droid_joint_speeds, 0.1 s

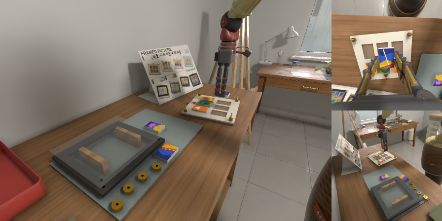R joints 48 22 29 84 1 45 -35, 437 -448 953, 0 2 -100, 25 97 2, 49. Torso joints 249. Base. Camera 490 336 1218, 24 -86 -44, -97 -26 -1

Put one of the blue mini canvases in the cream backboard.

[0.05, 0.16, 0.08, -0.06, 0.00, -0.17, -0.13, 0.66, 0.000, 0.000, 0.000, 0.00]
